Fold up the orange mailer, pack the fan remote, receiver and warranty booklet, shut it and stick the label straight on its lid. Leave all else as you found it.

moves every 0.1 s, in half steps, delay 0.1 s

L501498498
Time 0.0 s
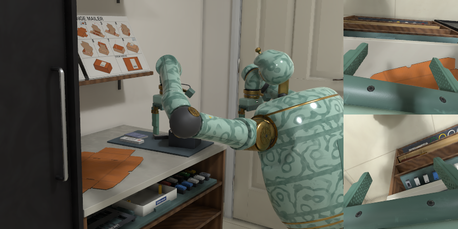C512 R587606686501600500430501428110e610568752 L504592624501600500431500428110e515570560

R501494498e504490498 L501494498
R504484498e517466497 L503484500e509476494
R504470498502500501500e529444494 L504470498502500501500e517454490
R504458498e534430490 L505458496e521436488
R502448497e538424488 L504448495e525424489
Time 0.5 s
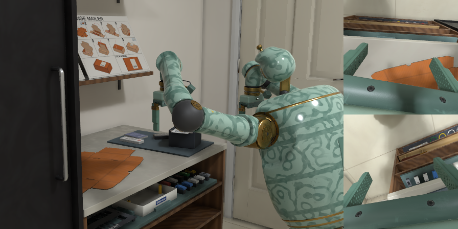C512 R587602686501600501430501428110e613562751 L504588624500600500431500428110e517565559

R501444498e537428487 L502444497e526420492
R500446500500500503500e532434486 L501446498e524424495
R503452500e528440488 L501452498e521430495
R503456500e525444489 L503456500502500501500e518434496
R500456500e524446488 L500456500e518434496
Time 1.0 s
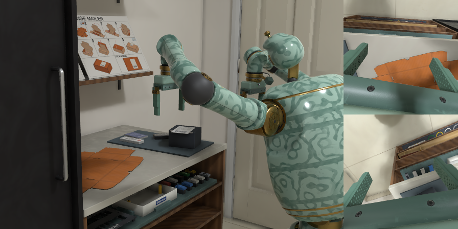C512 R587587685500600501430501428110e623541747 L505573623500600501431500428110e524542557

R500454500e522444487 L500454500e520430497
R500456500e522446487 L501454498e520430500
R502458501500500500500e521448488 L500456500e519432501
R500458500e519450487 L500458500e516436502
R500456500e519448487 L500456500500500500500e518432503
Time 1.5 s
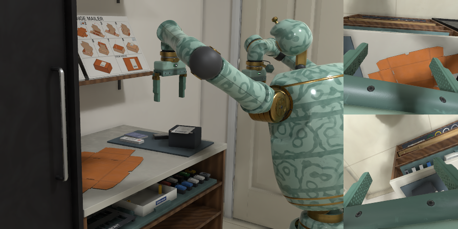C512 R587577685500600501430501428110e628529744 L504563624500600501431501428110e528527557

R500454500e519446487 L500456500e521426505
R500458500e518450489 L500460500e521428505
R499466502498500499500e515456489 L499468502500500500500e518432506
R499480502e510468493 L499480502e515444506
R499492502e505484496 L499492502e512466507
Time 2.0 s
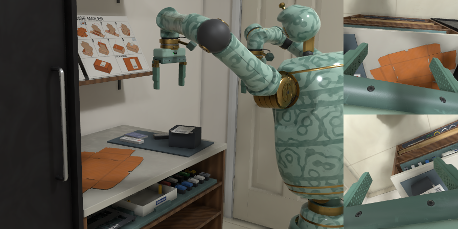C512 R587567686501600500430501428110e633516741 L504553624501600500431501428110e533508558

L499498502500500500500
hold
R500496500
L502496497
hold
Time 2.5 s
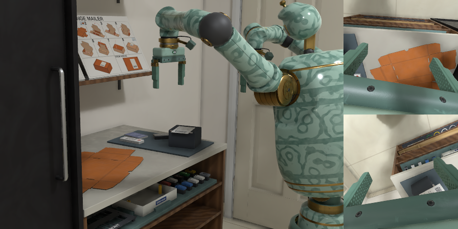C512 R587566686501600500430501428110e633514741 L504553624501600500431501428110e535504559

L502502501500502500500
L502506504504506498500
L505512506508512493500e498508493
L507518508513518489500e499508492
L508526513518524489500e497514488
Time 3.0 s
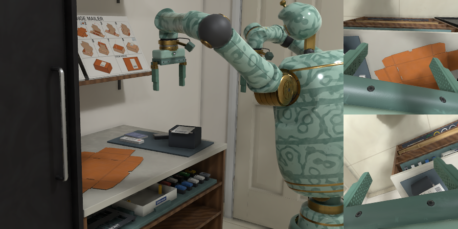C512 R587566686501600500430501428110e633514741 L504555625504600504426505432110e534505558

L513532519524528488500e493522482
L517536525529532487500e491528481
L518538530537534487500e491534479
L519538539545534486500e492538477
L521536545551534488500e490542476
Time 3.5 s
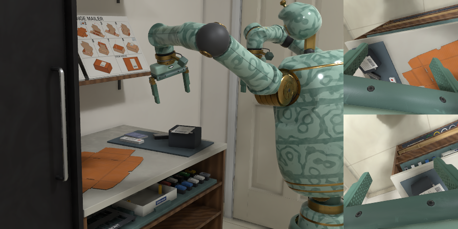C512 R587566686501600500430501428110e633514741 L508564632520594526413529460110e532511554

L522532551559530491500e490546476
L519528556565524496500e490550476
L512524561568518498500e489558475
L502520561570508502500e489562477
L492522561570496506500e491568479
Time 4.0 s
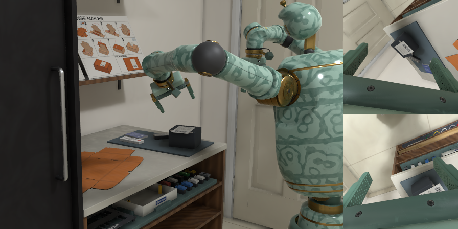C512 R587566686501600500430501428110e634514741 L512572646535567566411545503110e530523549

L479526556563484512500e491572481
L467534548555474516500e492572487
L456548540545464520500e495576486
Re501496498 L446562533530456524500e495578494
L439574522513454529500
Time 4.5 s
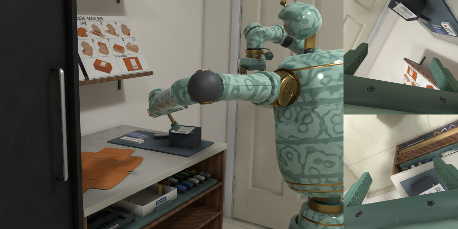C512 R587566686501600500430501428110e634514741 L504581659512529595404529503110e527542545

L436586513496456536500
L434588509481460543500
L436582506467468548500e492570521
L439572505455480551500e489564529
L450572503441492551500e486558537
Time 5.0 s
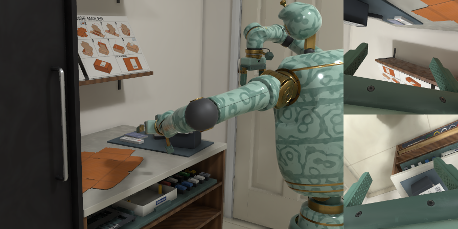C512 R587566686501600500430501428110e634514740 L485604662466537587406485470110e525564548

L460556508436504550500e481548543
L472542512437516546500e480540547
L484534515436526540500e479534552
L497528518434536536500e479528556
L510520520435546532500e478520558
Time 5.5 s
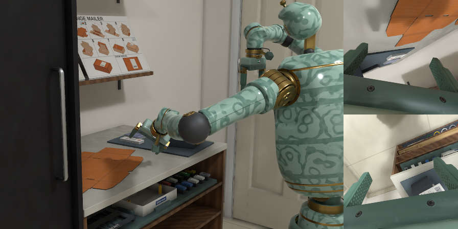C512 R587566686501600500430501428110e634514740 L479616665457562566418443500110e521573558

L519514521437556528500e478514558
L525508520440562525500e479510559
L530500520444566523500e479504559
L533492519449570519500e480498557
L535488516453570517500e483496554
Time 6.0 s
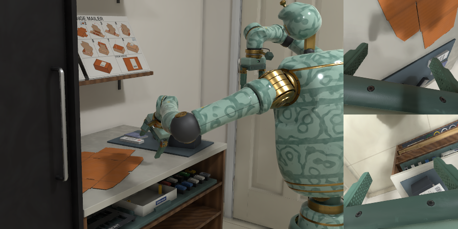C512 R587566686501600500430501428110e634514740 L485618671469583546453445568110e516577573

L534482515458570517500e487492552
L532480514462568515500e487490548
L529476511466566512500e489486546
L523478509470560510500e491488540
L520476507474554508500
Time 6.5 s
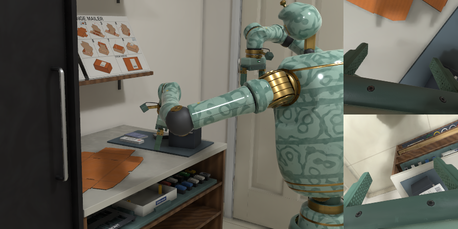C512 R587566686501600500430501428110e634514740 L493613675481594529517474595110e512574588

L518480506480548507500
L514480505482540507500
L510484503486532505500
L506488502490524503500
L504492501495514504500
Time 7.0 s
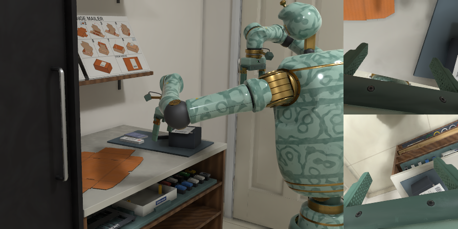C512 R587566686501600500430501428110e634514740 L497609676485597520550490586110e510571594

hold
hold
hold
B501501501
B503504504
B506507509
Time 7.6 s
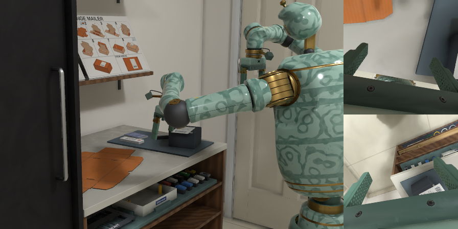C512 R587566686501600500430501428110e633514740 L497609676484597520552491585110e510571595

L498500499 B510511514
B513515518
B515518521
B517520525
B519523528
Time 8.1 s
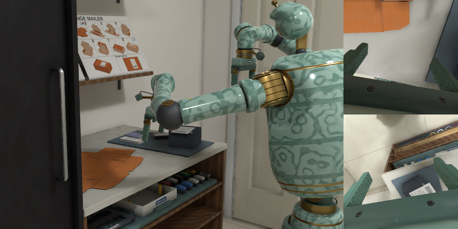C512 R575566682501600500434501425110e619514739 L486609667483597519547491588110e504571587

B521525530
B523527532
B524528534
B524529535
B523528534
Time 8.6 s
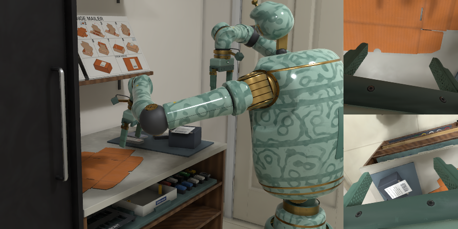C512 R551566672501600500443501418110e589514733 L464609647481597517537491592110e491571569

B523528533
B522527532
B522526531
B520524529
B517521525
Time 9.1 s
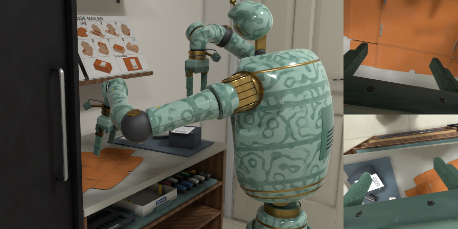C512 R527566657501600500453501412110e557514723 L444609622479597514526491596110e480571548

B515518521
B513515518
B510511514
B507508510
hold
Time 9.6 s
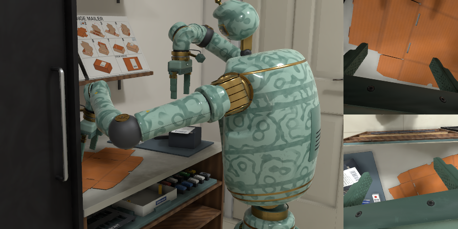C512 R513566646501600501460501408110e537514714 L432609605478597513518491598110e474571533

hold
hold
hold
hold
hold
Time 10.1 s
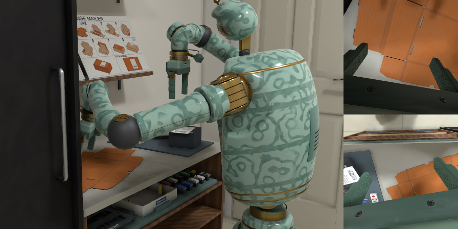C512 R512566646500600500461501408110e536514714 L432609604478597513518491598110e474571533

hold
hold
R501500498
R501502496497498500500
R501504488491494499500
R501508481488490496500e495512504
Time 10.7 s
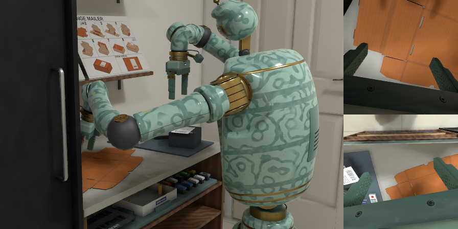C512 R512567645500600499462499408110e536514714 L432609604478597513518491598110e474571533

R500512473482488494500e494518508
R499514464476484495500e492526511
R499514457469482495500e487538511
R501514448464480496500e488542513
R501512441458482497500e488550516
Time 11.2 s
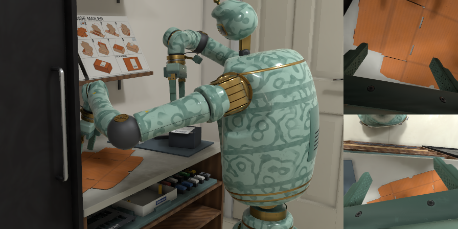C512 R512570636507597479474481405110e534520715 L432609604478597513518491598110e474571533

R502506437452482497500e489552515
R501500431445482497500e491560519
R496492428440486498500e491568516
R490482429436492500500e494574515
R483472431430498501500e497580515
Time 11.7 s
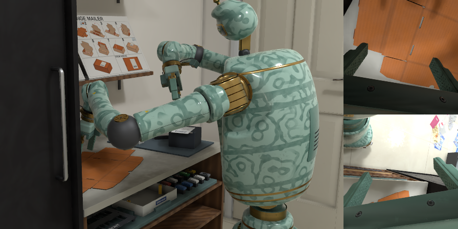C512 R511570619515577438486440421110e531534719 L432609604478597513518491598110e474571533

R473462438426504503500e501586516
R459454448426514503500e505590514
R443450463426524503500e510590510
R427448481428536500500e516590509
R408452504430546494500e521588505
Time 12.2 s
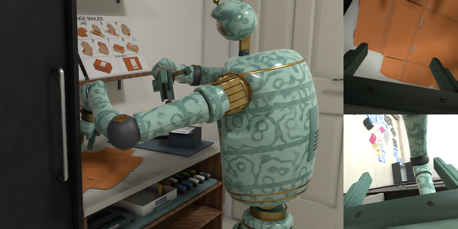C512 R501560605504524403483404476110e531555722 L432609604478597513518491598110e474571533

R388458527438556487500e520578503
R365468553443566476500e520566500
R352482578446570463500e515550496
R341496599448572449500e509532494
R344512612452568440500e500514493
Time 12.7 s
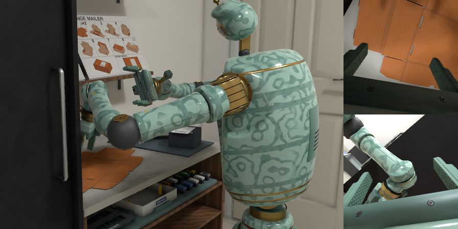C512 R467551617451480416468414539110e536573722 L432609604478597513518491598110e474571533

R356530616457564434500e493500492
R375542617458560432500e489490492
R396552615460556433500e486484492
R418560609461554435500e486482492
R440572602464552434500e485482489
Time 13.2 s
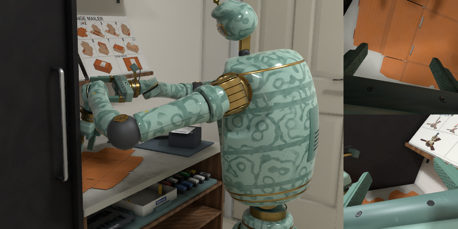C512 R432563649407504464465465587110e533573720 L432609604478597513518491598110e474571533

R462576593468548435500e487482491
R481578583473544436500
R500580572474542437500
R516574559478538442500
R529570548481534444500
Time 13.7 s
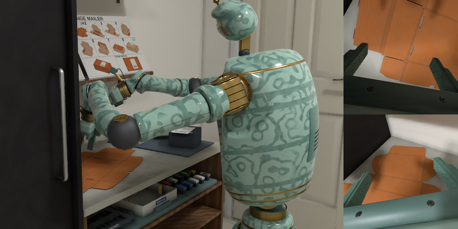C512 R427582669412547492490499600110e531569718 L432609604478597513518491598110e474571533

R538566540483530445500
R545562533484526447500e491494491
R549556528488522449500e494500491
R552552523490518453500e496500492
R551542518491516459500e496500495
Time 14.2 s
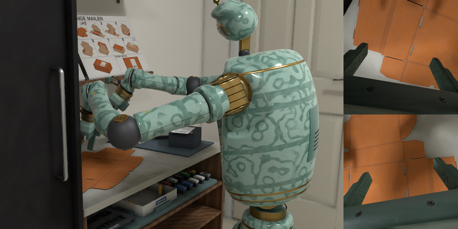C512 R438599678443582501517511598110e529567717 L432609604478597513518491598110e474571533

R548536515493514462500e496502495
R542528511495510469500e496502495
R537522507496508475500e498500496
R531516505495506479500e498500496
R524512505497504483500e498502496
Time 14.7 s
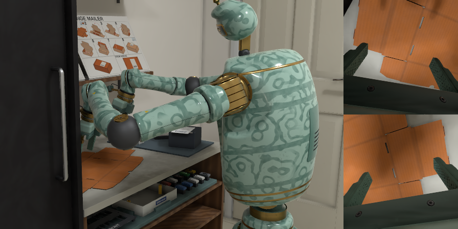C512 R449607681468595500530510595110e529568716 L432609604478597513518491598110e474571533

R515506503498502489500
R509502501
hold
hold
hold
R515518496499498494460 L514518495499502494460
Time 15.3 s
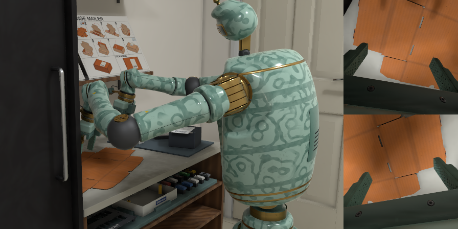C512 R452608682474597499532509594110e529568716 L432609604478597513518491598110e474571533

R533540492497496488460 L529538491497506488460
R548560488496494482463 L542558486493508482460
R556570484495492479500 L549568484493510480500
R556572484497492478500 L549568484494510478500
R552564486495494479500 L545560486494508481500
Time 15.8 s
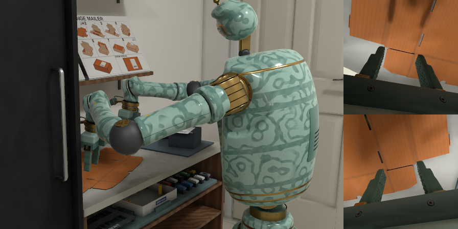C512 R460620680486599496529508595056e531573717 L440620602490599510522493597056e476575531

R540552489496494485500 L535548489496506485500
R528540493498496489500 L525538493497504490500
R515530496499498494500 L511530495
R507524498 L504524498
R502514501 L503514500
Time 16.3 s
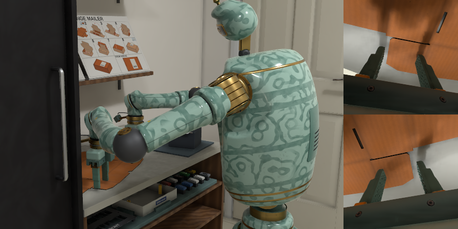C512 R470633677499600493526507596056e534580716 L447632599501600506526493596056e478579531

hold
R500504500 L502504501501500498500
hold
hold
R499504492 L502504507
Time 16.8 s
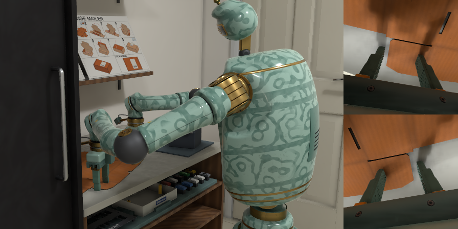C512 R470635677499600494526507596056e534580716 L447634599501600506526494596056e478580531

R499504484 L505504514
R497504478 L507504518
R497504478 L506504519
hold
R499502487 L503502510503502500500
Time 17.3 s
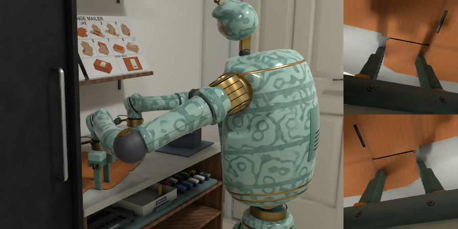C512 R469635675499600495526505596058e533580714 L448634601501600506526494597056e478580533

R498498489 L501498508
R498492489 L502492507
R498484489 L502484507
R499476487 L506476509
R499470484 L505470514
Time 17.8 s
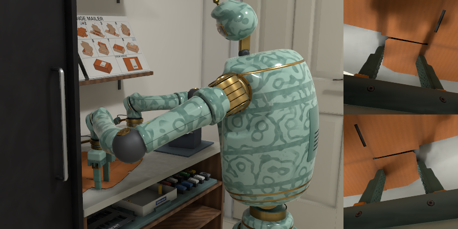C512 R469634675499600495526505596057e532580714 L448633601501600505526494596058e477580533

R497464480 L507466518
R494460474 L508462526
R493460465 L511462533
R489468455491500506500 L513466544512500501500
R487478446486500512500 L517476552518500503500
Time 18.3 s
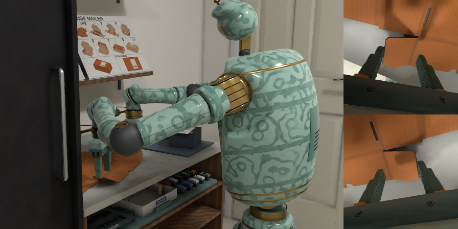C512 R468623671499600495527505596058e529573713 L449622605501600505526495596058e474574535

R485488439480498517500 L518488560525502503500
R484500434474498518500 L520500564530502502500
R484516434470500518500 L518516563534502500500
R483530438470500518493 L516528559536500499493
R480542453473500517500 L506542549533500499500
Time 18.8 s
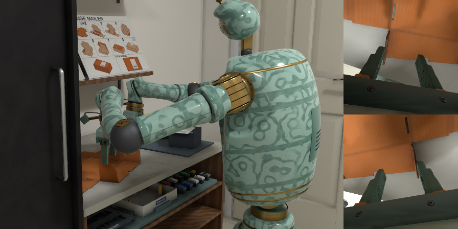C512 R465616659485597483524520595055e529575712 L452615616495597522527480594055e474576537

R478548476478502516497 L493520540529500504494
R483536483480502517500 L499518532524500508500
R493524480485502517496 L505522524520498507496
R497526478492500514500 L506524519514498508500
R494526481496502512500 L504526518510498507500
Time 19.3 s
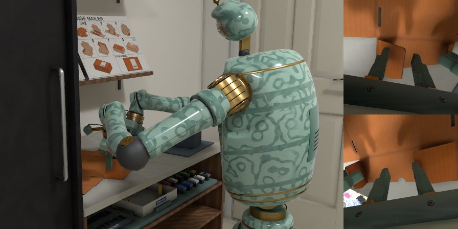C512 R461625650471589466520540589040e535589710 L453624627491589545528459587040e481588535

R498522486499502509500 L505522514505498506500
R501514496502502507500 L504514505502498507500
R504498508509504511500 L500500493498496516500
R505480521519508519500 L496484482494494525500
R509470531528510523500 L491470469485490534500
